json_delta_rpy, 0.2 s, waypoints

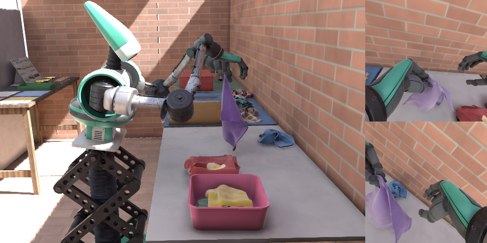R 581 20 363, 25 15 -96, 94 20 28, 36, tips 15 21 124, 21 72 126, 4 71 125, -13 70 122, -29 74 110. L 554 161 348, 22 -71 -67, -97 -25 -6, 0, tips 16 -39 125, 21 -52 126, 6 -48 126, -13 -47 122, -28 -49 110. Base. Camera 348 -1543 600, 0 96 -27, 100 0 -2

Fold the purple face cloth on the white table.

{"right": {"position": {"x": -0.1, "y": 0.1, "z": 0.0}, "grip": 0.42, "thumb": {"thumb_x": 0.5, "thumb_y": -2.7, "thumb_z": -0.1}, "index": {"index_x": 0.0, "index_y": 2.0, "index_z": 0.0}, "middle": {"middle_x": 0.8, "middle_y": 3.4, "middle_z": -0.2}, "ring": {"ring_x": 0.5, "ring_y": 5.2, "ring_z": -0.7}, "little": {"little_x": 1.7, "little_y": 2.9, "little_z": -0.7}}, "left": {"position": {"x": -0.1, "y": 0.1, "z": 0.2}, "thumb": {"thumb_x": 4.8, "thumb_y": -40.1, "thumb_z": -21.9}, "index": {"index_x": -1.7, "index_y": 23.4, "index_z": -11.0}, "middle": {"middle_x": -0.9, "middle_y": 11.1, "middle_z": -6.4}, "ring": {"ring_x": 0.0, "ring_y": 0.1, "ring_z": 0.0}, "little": {"little_x": 0.1, "little_y": 0.0, "little_z": 0.0}}, "base": {"forward": 0.0, "left": 0.1, "turn_left": 0.0}}
